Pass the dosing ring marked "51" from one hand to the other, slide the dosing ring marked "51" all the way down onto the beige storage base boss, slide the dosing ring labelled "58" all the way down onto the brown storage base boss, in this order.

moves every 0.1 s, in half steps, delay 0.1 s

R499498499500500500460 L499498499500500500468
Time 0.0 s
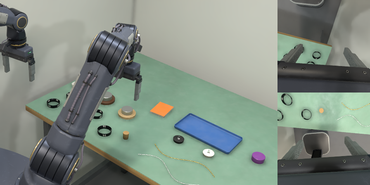C531 R500703585500600500588500453110e489624510 L401713623500600500411500547110e355622568

R499502499500500500460 L504500499499498499500
R499508501500500500460 L511502498497494500500
R497516505501500501500 L526508496493486498500
R495526510503500503460 L540512494489480497500
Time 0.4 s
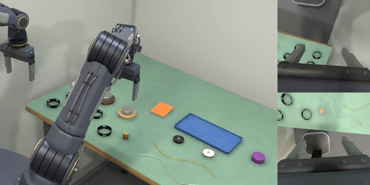C531 R500705586500600500588500453081e489625511 L404714623501600497409502542084e357623570

R494536514503500503460 L551516494488474495500
R492546518501500504460 L561518493485470495500
R492554521503500506469 L564520494483466493500
R492560524503500506500 L565520495482466495500
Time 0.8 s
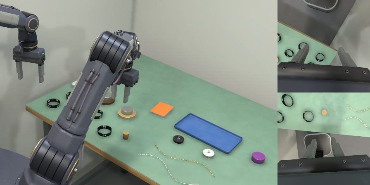C531 R499714590496600501588504453024e491627516 L416718622506599487403508522078e364626577

R489562523504500504500 L564520494483468493500
R487564525505500506500 L567520494483468493500
R489564523505500506500 L565518495483466493500
R492562524503500506500 L565518495483468493500
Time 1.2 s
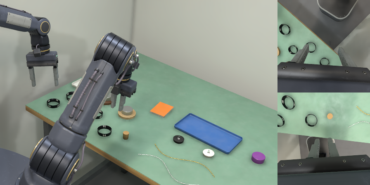C531 R497728595492600504588509454021e493632524 L430722621514596477401513497078e372630584

R490562525503500506500 L564518494482468492500
R489562526504500504500 L565518495482466492500
R490562525505500506500 L565518495483466493500
R492560524 L565518495483468493500
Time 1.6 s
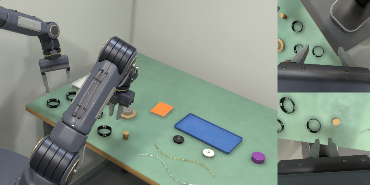C531 R495739600489599506588512454021e495637530 L442725620523593470405515475078e377634588

R492558521504500504500 L567518496483468493500
R491554516504500504500 L565518498482466495500
R492542512 L561516496485468495500
R492534510501500501500 L558516496486472494500
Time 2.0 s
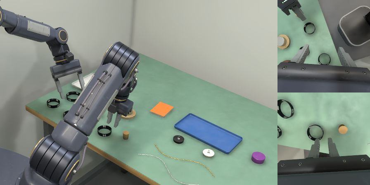C531 R493751604485599508587517454021e498644537 L455730620534588465414514451078e384640592

R495524507 L544512498489478494500
R497516503 L530508497492484497500
R499506499 L516502499496492498500
hold
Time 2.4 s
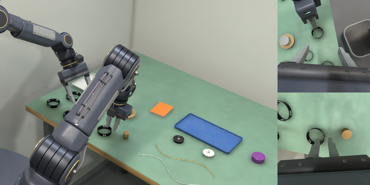C531 R493756606485599508587517454021e498648541 L464732620541584464422512438078e389644595

hold
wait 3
L497498497
R497498497
L497498497
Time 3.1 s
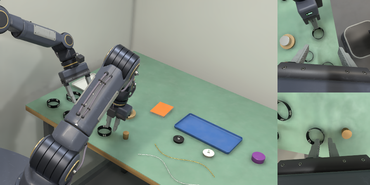C531 R493756606485599508587517454021e498648540 L464732620541584464422512438078e389644595

hold
hold
hold
R500504500
R499512501
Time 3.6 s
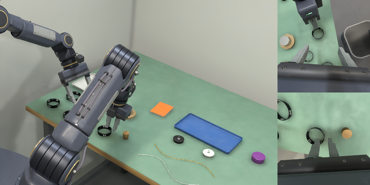C531 R493756606485599508587517454021e498648541 L464732619541584464422512438078e388644595

R496524501
R496530501
R496528501
R497518500
